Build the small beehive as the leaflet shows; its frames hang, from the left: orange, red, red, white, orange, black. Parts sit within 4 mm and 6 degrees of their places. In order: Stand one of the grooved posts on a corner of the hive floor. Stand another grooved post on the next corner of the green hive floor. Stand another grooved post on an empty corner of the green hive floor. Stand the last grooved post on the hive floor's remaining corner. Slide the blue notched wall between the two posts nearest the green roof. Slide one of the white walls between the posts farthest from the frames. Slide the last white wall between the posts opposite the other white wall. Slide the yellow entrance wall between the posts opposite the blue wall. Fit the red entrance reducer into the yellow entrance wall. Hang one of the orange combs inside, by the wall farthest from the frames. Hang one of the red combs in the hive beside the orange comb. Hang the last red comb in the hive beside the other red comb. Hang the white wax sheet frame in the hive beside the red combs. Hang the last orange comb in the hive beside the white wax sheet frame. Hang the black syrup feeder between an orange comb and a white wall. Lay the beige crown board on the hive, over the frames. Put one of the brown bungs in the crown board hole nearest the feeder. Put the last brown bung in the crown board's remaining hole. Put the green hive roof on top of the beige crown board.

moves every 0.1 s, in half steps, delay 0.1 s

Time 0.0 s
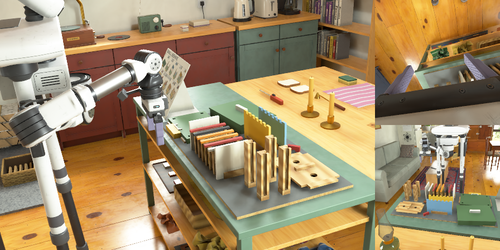C524 R467641547499600500470499595110e398603493

hold
B504502498
B514508494
B528517489
B540524485
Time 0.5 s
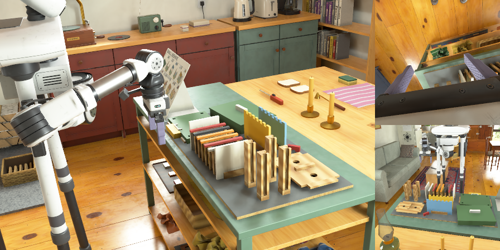C524 R469641548499600501471499596110e399603495

B547528482
B549529480
B546527481
B539522484
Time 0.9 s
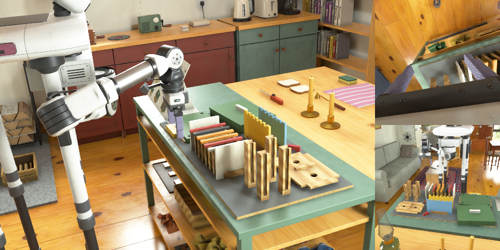C524 R484641559499600501476499597110e410603508

B528516489
B514508494
hold
hold
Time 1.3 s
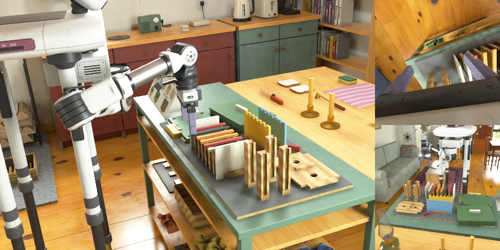C524 R492641564499600500479499598110e418603516

hold
hold
hold
hold
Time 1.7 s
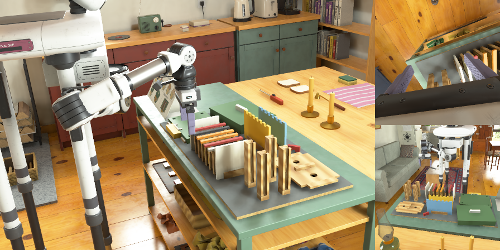C524 R492641563499600501479499598110e418603516

R497498519501496497500
R493496542503492497500
R486494571505488496500
R482494594506486493500e532482504
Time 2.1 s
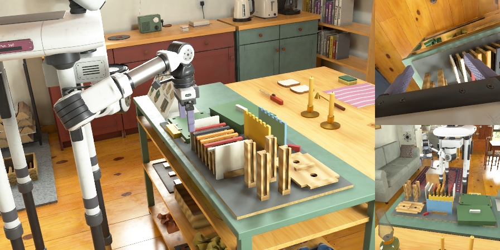C524 R491640569501600502475498597110e419603516

R479492608506482493500e543474506
R478492610506482493500e553470509
R478492610507482495500e563466511
R476492611507480495500e572460518
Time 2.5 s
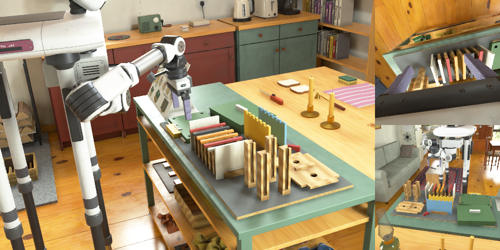C524 R486639591506600506464497593110e428598517

R477490613507480495500e583458524
R477490613507480497500e610474531
R477490613507482497500e632490539
R476492611507482497500e638492554
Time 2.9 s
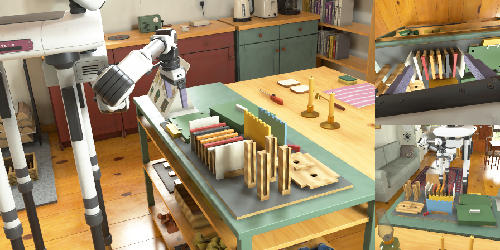C524 R482637614507599510451495587110e446590522

R476492611507480497500e642494572
R477490613507480497500e648504589
R477490613507482497500e642510606
R476490611509482496500e623508616
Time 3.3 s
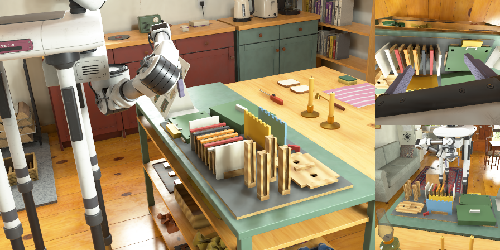C524 R477635637508598515439493579110e476588537

R474490612509480496500e612514627
R474488612509480496500e593510628
R476490611511482495500e573512628
R476490611513482495500e556510622
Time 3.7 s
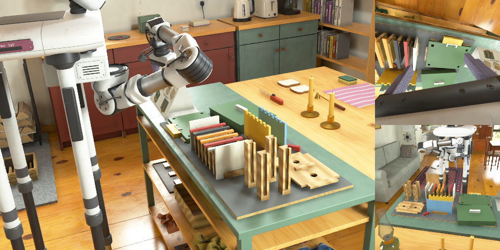C524 R472633661508597522429491569110e500590563

R476490611514482497500e540504613
R477488613516482496500e534516616
R479488612517482495500e525518609
R479490612517480495500
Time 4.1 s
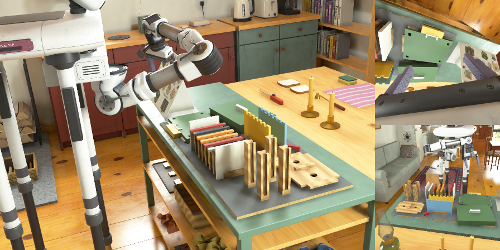C524 R467631684508594532420487558110e510592589

R479488612520480496500
R477486613522482495500
R478486610523482497500
R478488606523482497500
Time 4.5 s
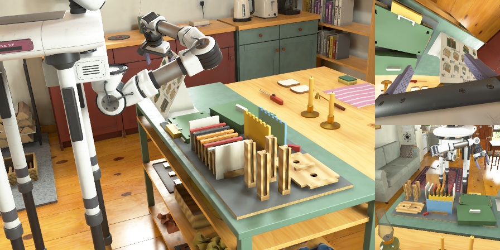C524 R462628708505589545412482545110e512593608

R484490584519486499500
R491492558514492498500
R497494529508496499500
hold
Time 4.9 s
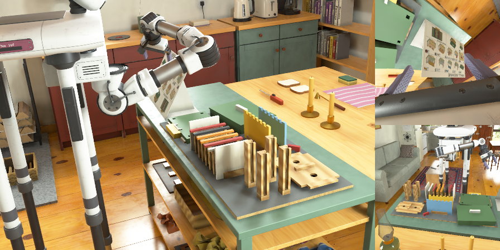C524 R458627724501583555409479535110e511594620

hold
hold
hold
R513504484500502500460
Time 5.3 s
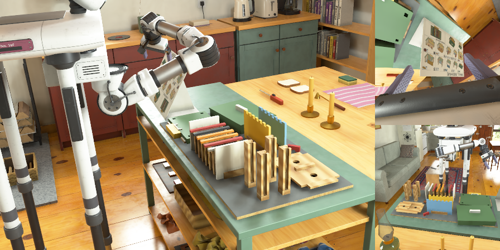C524 R458627724501583556408478534110e510594620

R527508465496506500460
R546514438492510501460
R558518420490512502500
R567522410489514500460
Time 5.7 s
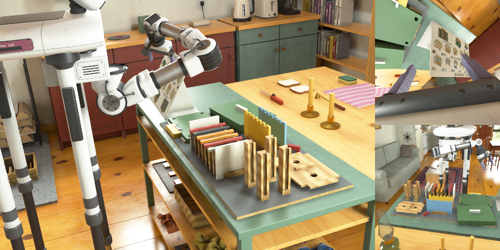C524 R465629715504585553410479539092e512595613

R568522408487514501468
R566522408487516501500e504528408
R568522408488516503500e497530406
R568522408488516503500
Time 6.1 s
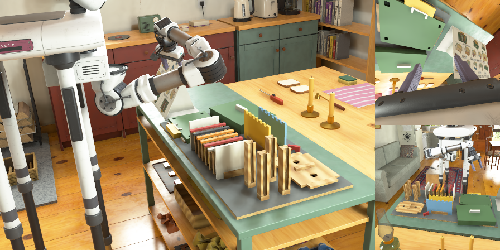C524 R479633696508589546415482550068e514600593

R567520406488516503500
R566520408488514503500
R568522408488514503500
R568522408488514503500
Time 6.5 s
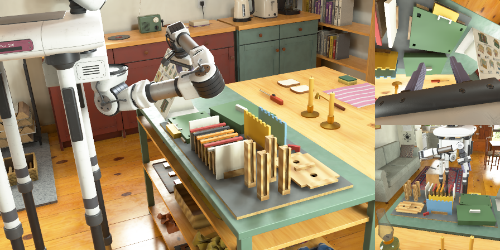C524 R493637676511592538422484560052e510606572

R566520406488516503500
R566520406488516503500
R566520408489516505500
R566520408489514505500
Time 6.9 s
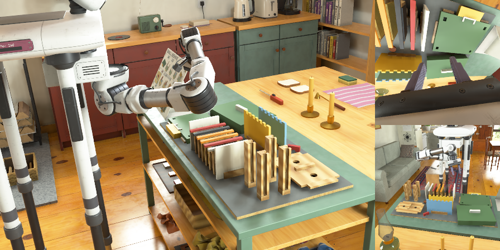C524 R507642656512595529429488570052e503612555

R566520408489516505500
R566520406489516505500
R566520406489516505500
R566520406490514506500
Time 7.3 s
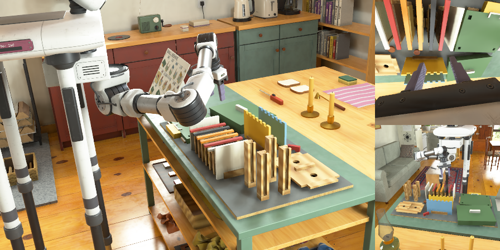C524 R521646637511597521438490578052e494616543

R565518409490514506500
R564518407490516506500
R564518407489516505500
R565520409490516506500
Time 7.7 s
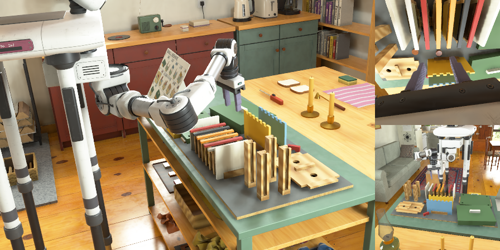C524 R534650617508599513447493585052e487619536

R565518409490514506500
R565518409490514506500e483468490
R564518407491516506500e487462494
R563516410491516506500
